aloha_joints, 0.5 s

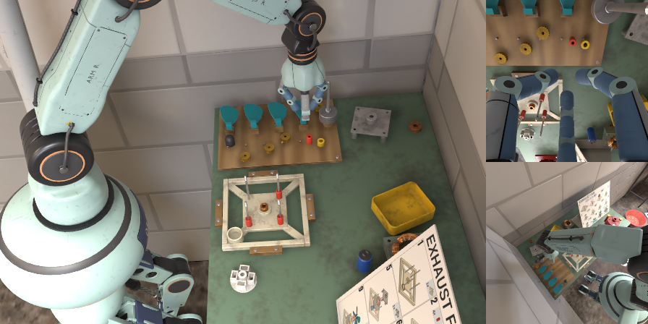R joints -8 24 99 -2 49 54, 484 71 141, 0 -1 -100, 72 -70 1, 24, tips 0 -20 147, 17 10 147, -17 10 146. Torso joints 274. Base. Camera 215 -779 1035, 8 64 -77, 96 -25 -10
[-0.147, 0.417, 1.733, -0.035, 0.853, 0.937, 0.17, 0.000, -0.020, 0.147, 0.017, 0.010, 0.147, -0.017, 0.010, 0.146, 0.274, 0.000, 0.000, 0.000]

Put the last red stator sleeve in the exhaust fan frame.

[-0.165, 0.576, 1.708, -0.035, 0.713, 0.968, 0.17, 0.000, -0.021, 0.147, 0.017, 0.010, 0.147, -0.018, 0.010, 0.147, 0.274, 0.000, 0.000, 0.000]
